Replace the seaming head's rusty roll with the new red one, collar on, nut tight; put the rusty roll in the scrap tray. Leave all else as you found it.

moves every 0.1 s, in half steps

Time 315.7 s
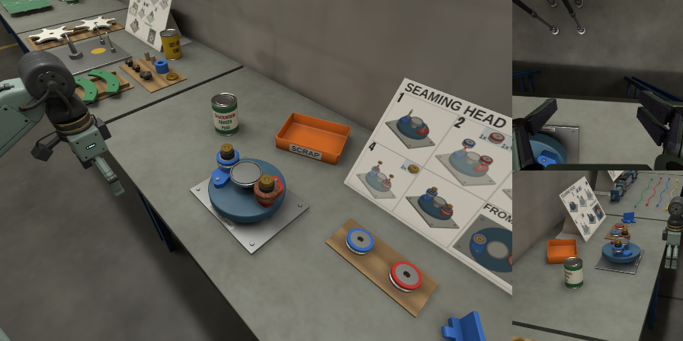C546 R419619359500600500429500570120e362599302

hold
R500496500
R500482500e500482500
R500466500e500464500
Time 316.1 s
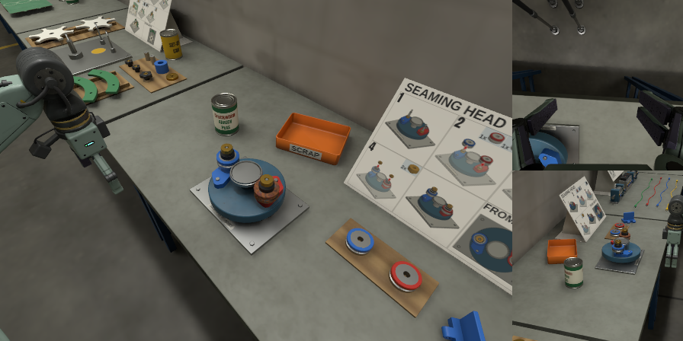C546 R419617359500600500429500570120e362598303

R500452500e500454500
R500446500e503452501
R500448500e503452501
R500452500e502454499
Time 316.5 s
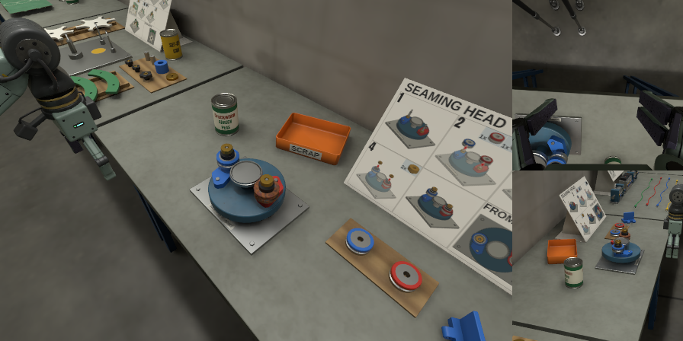C546 R419605359500600500429500570120e363588303

R500460500e500460500
R500462500e500462500
R500464500e498462501
R500468500e497462499
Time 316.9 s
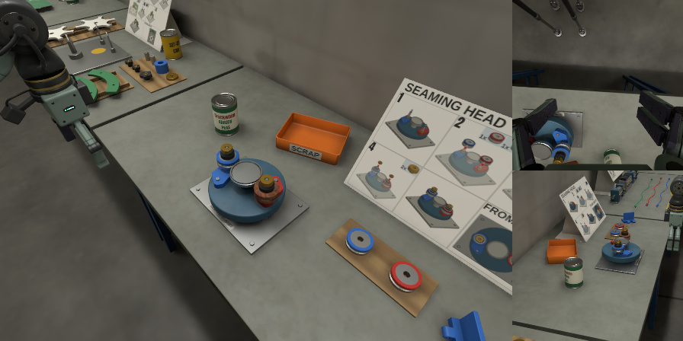C546 R419597359500600500429500570120e363579303

R500478500e496472500
Re497488499
hold
hold
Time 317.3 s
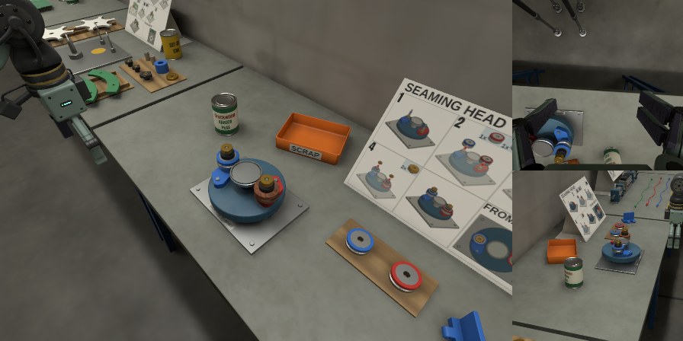C546 R419595359500600500429500570120e362576302

hold
hold
B501501500
B505506500
B511514500
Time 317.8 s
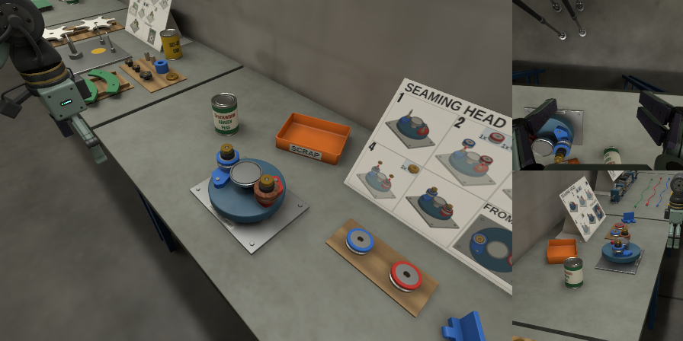C546 R419595360500600500429500570120e362576304

B517522500
B522528500
B526533500
B529537500
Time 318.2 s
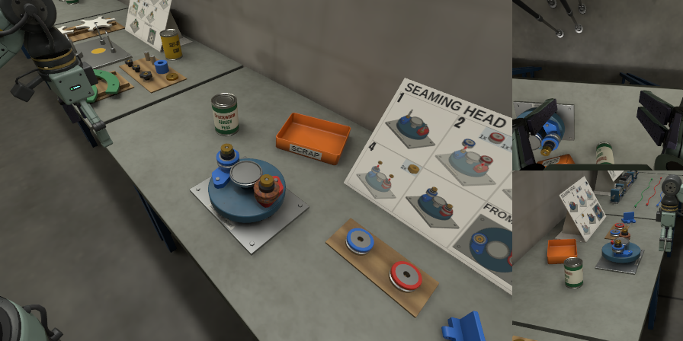C546 R417595374500600500429500570120e360576318

B531539499
B532541499
B532540500
B529537500
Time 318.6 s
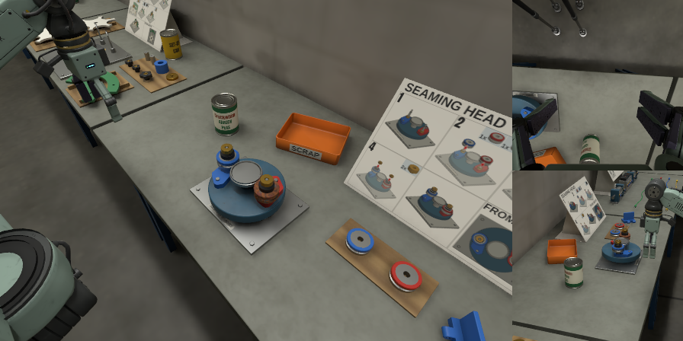C546 R415595396500600500429500570120e358576339

B526533500
B522529500
B518523500
B512516500
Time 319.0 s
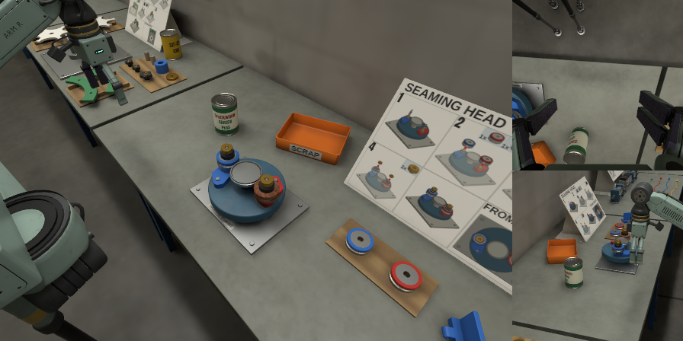C546 R413595412500600500429500570120e356576355

B506507500
hold
hold
hold
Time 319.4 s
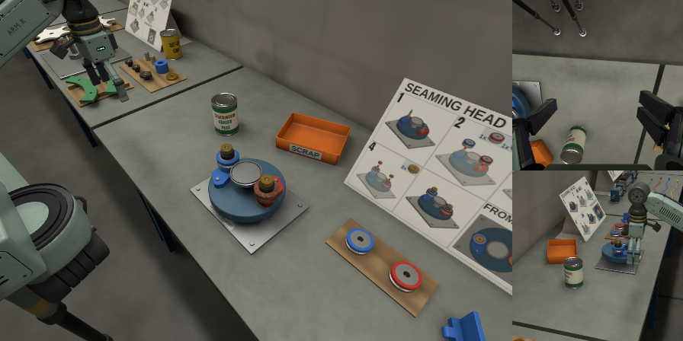C546 R413595413500600500429500570120e356576357

hold
hold
hold
R515500490500510500497e502486495
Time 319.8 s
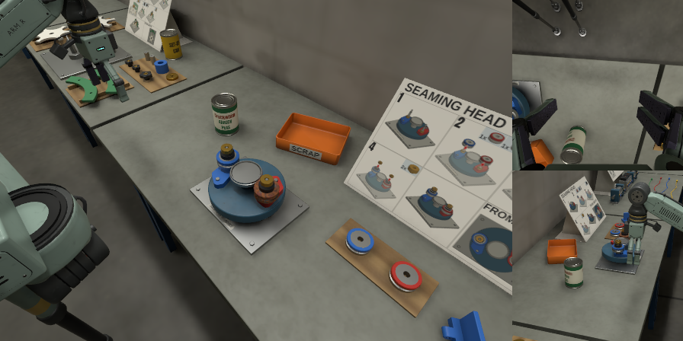C546 R413595413500600500429500571120e356576357

R537502479500524500490e505476492
R563504463500540500500e512482504
R584506450500554500485e520498524
R603506440500568500500e533504541
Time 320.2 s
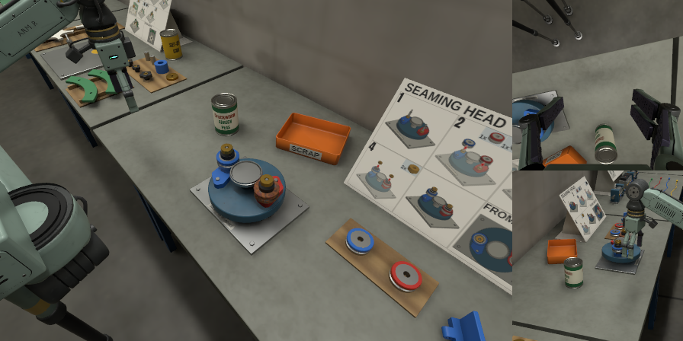C546 R425596406500600500451500587105e358573358

R612506435500572500488e544506552
R618508433499576498500e555504560
R619508430497578499486e565502563
R619508430497578499500e579502566
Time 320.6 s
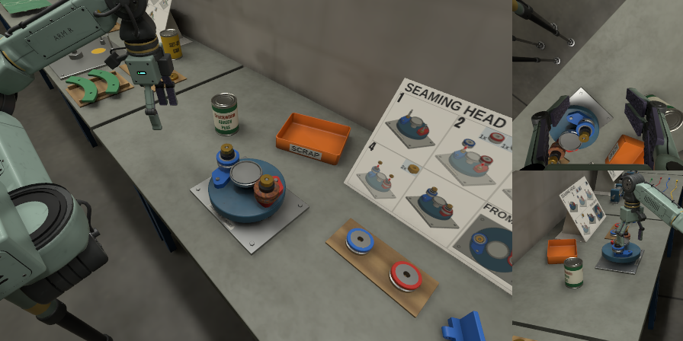C546 R452598391499600500510500600086e370573370

R616508434499574498486e587502563
R618508433499576498500e599500560
R617510431499576498485e609500554
R616510434499574498500e618502549
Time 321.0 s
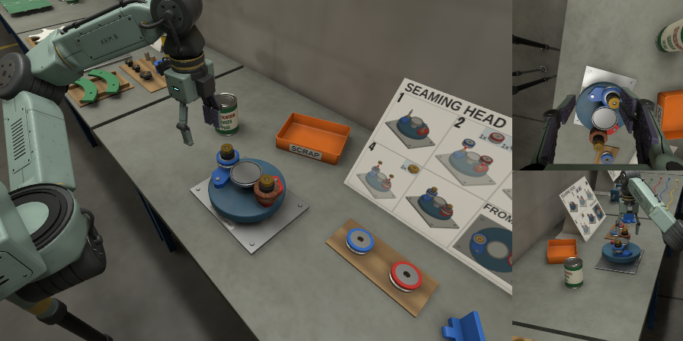C546 R476599377500600500561500579068e390573382

R618510433499576498487e626502541
R618512433500576500500e633504532
R616514434500574500489e633506521
R605514440499568498500e623510512
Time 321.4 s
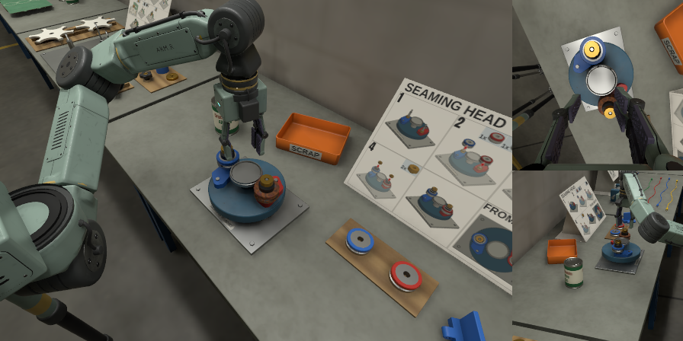C546 R500602363499600500593501536053e417573389

R591514447499560498495e605512504
R562516465499542498500
R535518480499526498500
R515512494
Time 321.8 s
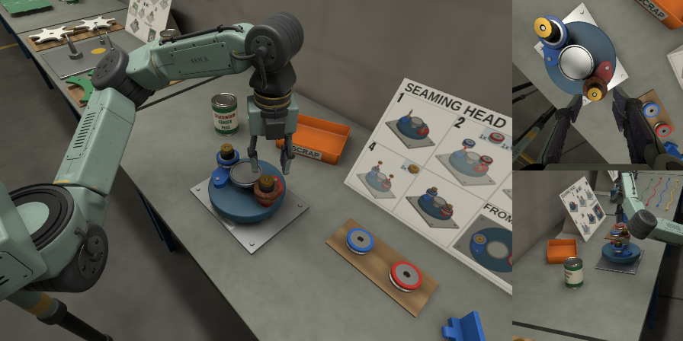C546 R511605356499600500599501510050e434575390

R504506500
hold
hold
hold
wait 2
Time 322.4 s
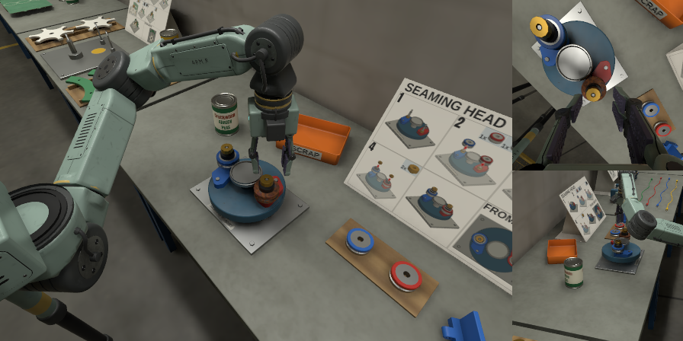C546 R512606356500600500600500510050e434576390

R494506496500500500497
R487512494500500500493
R487520494
R492524497
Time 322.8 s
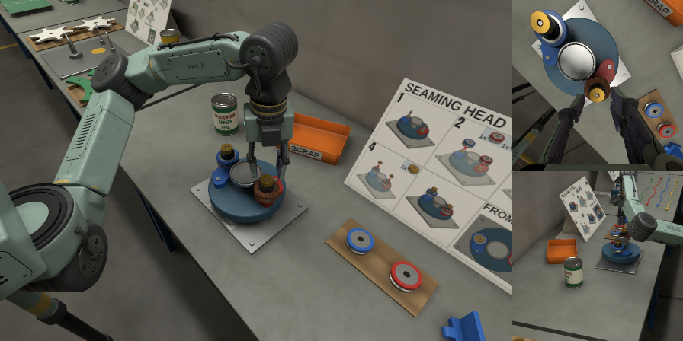C546 R510608355500600500600500510043e433577391

R497528499
R500526500e495508504
R500522500
R500516500500500500474
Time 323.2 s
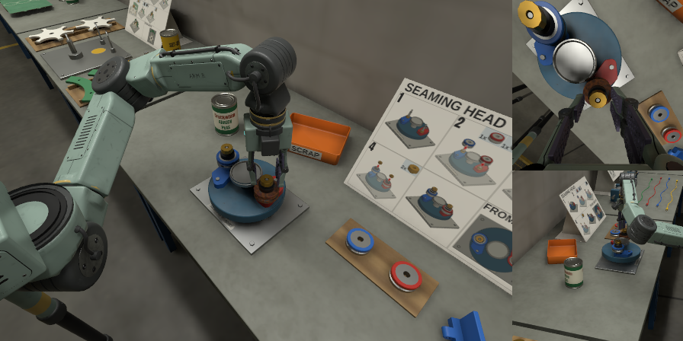C546 R510614355500600500600500510043e432580392

R500510500
hold
hold
hold
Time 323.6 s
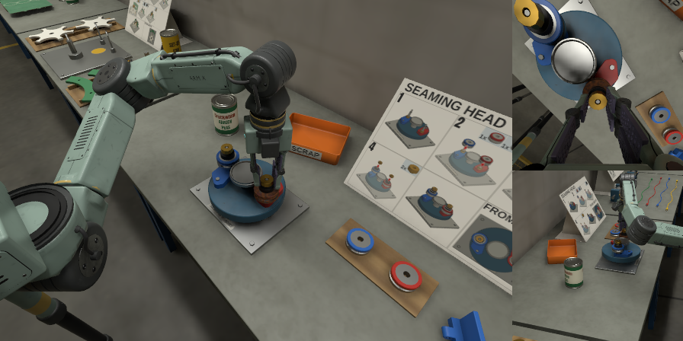C546 R510615355500600500600500510029e432580392

hold
hold
hold
R500500500500494500500
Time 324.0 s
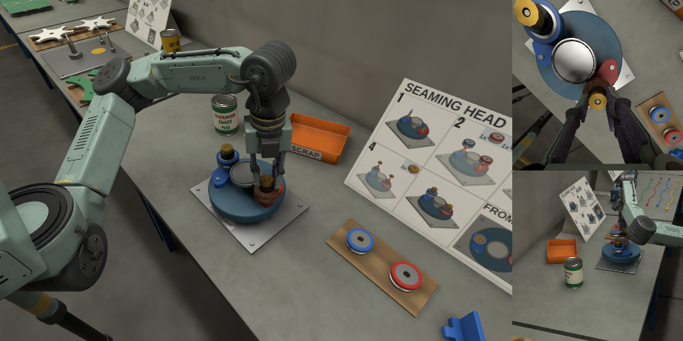C546 R510615355500600500600500510028e432580392

R500500500500454500500e489478494
R500500500500410500500
R500500500500388500500e478448481
R500500500500386500500
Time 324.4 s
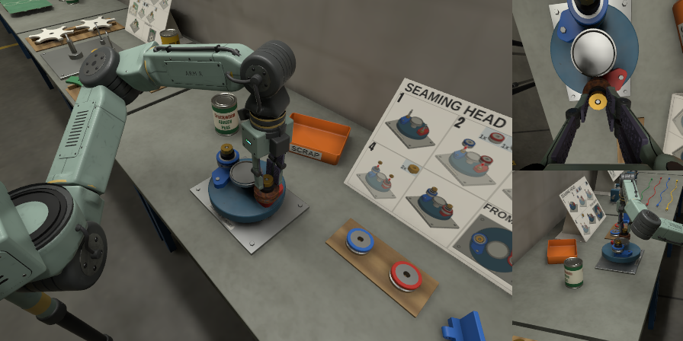C546 R510615355500600500581500558028e429574390

R500500500500384500500e489474489
R500500500500384500500e503504501
R500500500500384500500e502500499
R500500500500384500500e499496498
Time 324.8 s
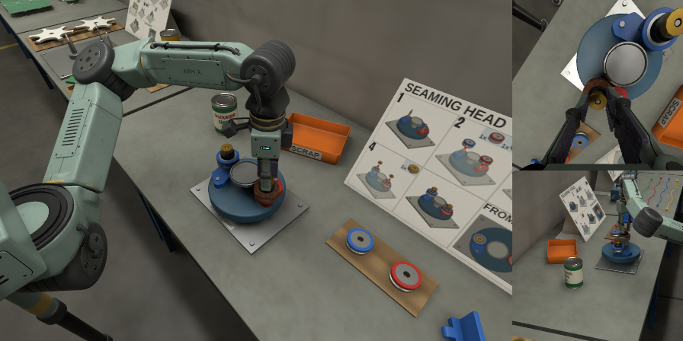C546 R510615355500600500501500600028e428571388

R500500500500384500500e503504501
R500500500500382500500e501498497
R500500500500386500500e502498499
R500500500500384500500e503504503
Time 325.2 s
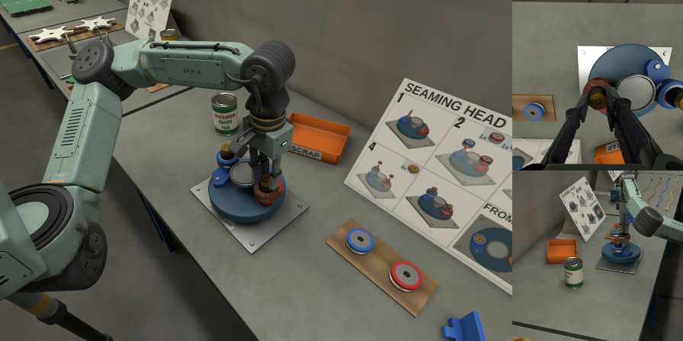C546 R510614355500600500426500567028e427570388

R500500500500384500500e499496498
R500500500500384500500e501498497
R500500500500384500500e503504501
R500500500500384500500e500500500
